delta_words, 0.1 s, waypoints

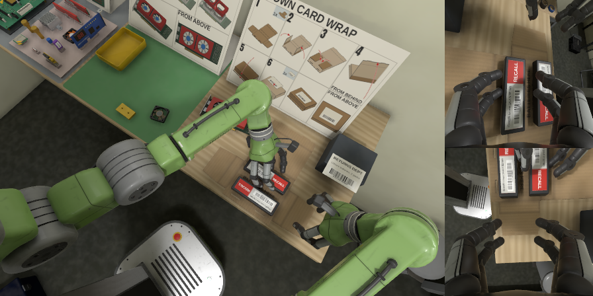R 238 646 48, -25 95 18, 58 0 81, 56, tips 18 -36 147, 18 36 146, -18 36 146, -18 -35 146. L 154 677 165, 29 79 -54, -54 -32 -78, 55, tips 18 35 146, 18 -36 146, -18 -37 147, -18 35 146. Base. Camera 717, 2 94 35, 100 -2 0

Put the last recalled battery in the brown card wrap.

R near 1 tipaway 0 close 1t500500500i500499500m500500500r500500500 L left 14 up 3 near 17 tipaway 1t500499500i500500500m500501500r500499500 B500500500
